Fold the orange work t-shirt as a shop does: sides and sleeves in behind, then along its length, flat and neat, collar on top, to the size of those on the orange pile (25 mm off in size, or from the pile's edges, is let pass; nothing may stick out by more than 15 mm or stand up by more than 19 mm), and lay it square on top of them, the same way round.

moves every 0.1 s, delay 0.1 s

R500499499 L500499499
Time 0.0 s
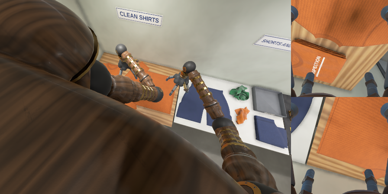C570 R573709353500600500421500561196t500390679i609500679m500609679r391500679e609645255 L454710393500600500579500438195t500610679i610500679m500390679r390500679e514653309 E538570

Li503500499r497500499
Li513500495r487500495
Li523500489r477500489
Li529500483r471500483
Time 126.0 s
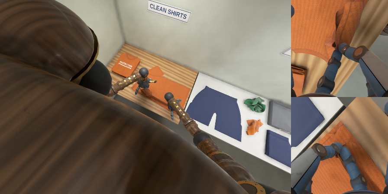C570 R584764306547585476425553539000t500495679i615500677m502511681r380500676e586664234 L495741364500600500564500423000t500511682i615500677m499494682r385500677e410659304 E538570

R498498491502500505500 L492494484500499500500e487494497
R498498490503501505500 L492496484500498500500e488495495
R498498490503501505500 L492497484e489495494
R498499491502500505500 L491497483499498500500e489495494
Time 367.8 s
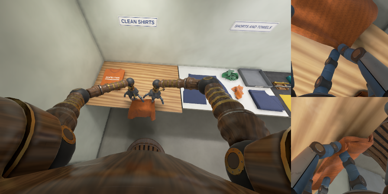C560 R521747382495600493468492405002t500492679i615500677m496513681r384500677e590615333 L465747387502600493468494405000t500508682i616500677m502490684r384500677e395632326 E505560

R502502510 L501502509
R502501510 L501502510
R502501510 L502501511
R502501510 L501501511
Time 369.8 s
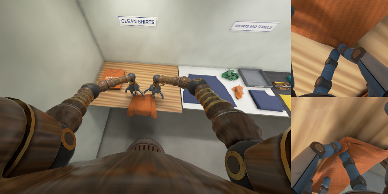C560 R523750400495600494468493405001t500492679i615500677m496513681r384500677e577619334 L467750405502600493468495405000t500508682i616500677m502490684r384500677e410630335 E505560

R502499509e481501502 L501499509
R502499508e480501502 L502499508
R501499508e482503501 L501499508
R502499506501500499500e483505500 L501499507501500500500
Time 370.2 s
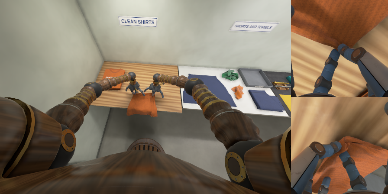C560 R524751405495600495468494405001t500492679i615500677m496513681r384500677e572619334 L467751410502600495468496405000t500508682i616500677m502490684r384500677e415629336 E505560

R501498506e483504499 L501498507
R501498506502500500500e484503500 L501498506501500500500
R501499505e484504499 L501499504
R501498504e483504499 L501498504
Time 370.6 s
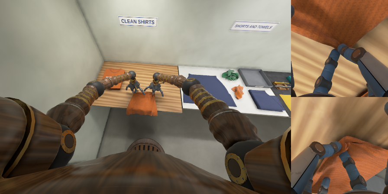C560 R524751408496600496469495405001t500492679i615500677m496513681r384500677e568620334 L467751413503600495468497405000t500508682i616500677m502490684r384500677e418628338 E505560

R501499502e484504499 L501498504
R501498502 L501499502501500500500
R501498500 L501499500
R501497499
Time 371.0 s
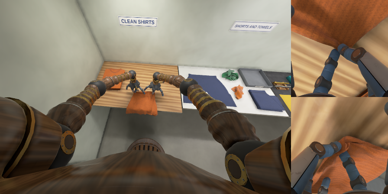C560 R524751410496600497469495405001t500492679i615500677m496513681r384500677e564620334 L468751416503600496468497405000t500508682i616500677m502490684r384500677e421628339 E505560

hold
hold
hold
hold
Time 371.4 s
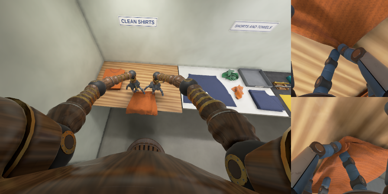C560 R524751411496600497469496405001t500492679i615500677m496513681r384500677e564620334 L468751416503600496468497405000t500508682i616500677m502490684r384500677e421628339 E505560

R501497497
hold
hold
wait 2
R501498496
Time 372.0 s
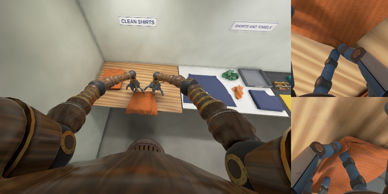C560 R524751410496600497469496405001t500492679i615500677m496513681r384500677e565620334 L468751416503600496468497405000t500508682i616500677m502490684r384500677e421628339 E505560

R501498495 L501498496 B501501500
R502498495 L501498494 B503502500
R503498494 L501499494 B505502500
R502498492 L502499493 B506502500
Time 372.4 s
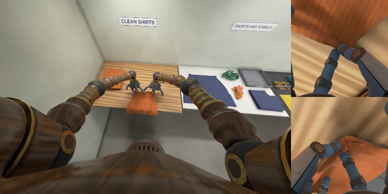C560 R524751410496600497468496405001t500492679i615500677m496513681r384500677e567620335 L468751415503600496468497405000t500508682i616500677m502490684r384500677e419628339 E505560

R503499491 L503499491 B507503500
R504499489 L504499490 B509504500
R504498488 L503499488 B510504500
R504498487 L503498487 B510505500
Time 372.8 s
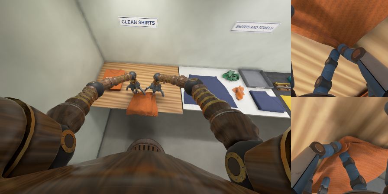C560 R525751406496600497468496405001t500492679i615500677m496513681r384500677e572619334 L469751412503600497468498405000t500508682i616500677m502490684r384500677e417629337 E505560

R504498486 L504498487 B511505500
R504498485 L505498486e498500500 B513505500
R505499486 L504499485 B513505500
R506499485 L505499485 B514506500
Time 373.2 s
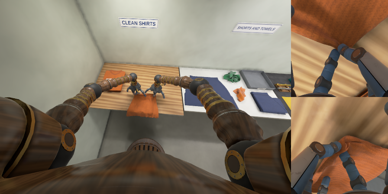C560 R527750401496600497468496405001t500492679i615500677m496513681r384500677e580618334 L471750406503600497468498405000t500508682i616500677m502490684r384500677e413630336 E505560

R506498484e511498499 L506499484 B514507500
R505498484e509497500 L505499484 B515507500
R505499483 L504499483 B515506500
R505499483 L505499483 B515506500
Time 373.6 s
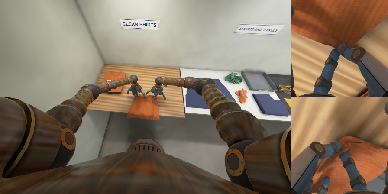C560 R529750395496600497468496405001t500492679i615500677m496513681r384500677e587617333 L473751400503600497468498405000t500508682i616500677m502490684r384500677e409631333 E505560

R506499484 L506499483 B515507500
R506499483 L506499483 B515507500
R506499484 L504499484 B514506500
R505499485 L505499485e499500499 B514506500
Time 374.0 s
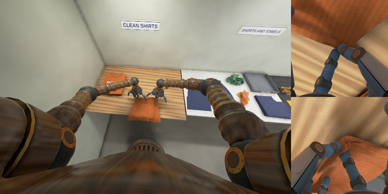C560 R531750387496600497469496405001t500492679i615500677m496513681r384500677e594616331 L475750393503600497468498405000t500508682i616500677m502490684r384500677e405633330 E505560

R505499485 L505499485 B514506500
R504499485 L504499486 B513505500
R504499487e505498499 L504500487 B512505500
R504499488 L504499488 B511505500
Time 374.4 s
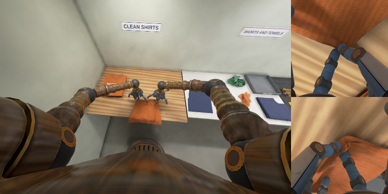C560 R534750381496600497469496405001t500492679i615500677m496513681r384500677e599616329 L477751387503600497468498405000t500508682i616500677m502490684r384500677e403634328 E505560

R504499488 L504498488 B510504500
R503499489 L502499489 B508504500
R503499491 L502499491 B507503500
R502499492 L502499492 B507503500
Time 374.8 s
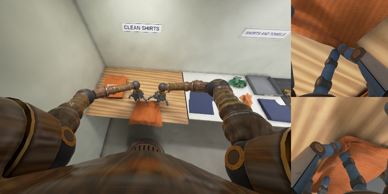C560 R535750377495600497468496405001t500492679i615500677m496513681r384500677e603614328 L478751382503600496468498405000t500508682i616500677m502490684r384500677e402635327 E505560

R502499494 L502499494 B506502500
R502499496 L502499496 B504502500
R502499497 L501499497
R501499497 L501499497
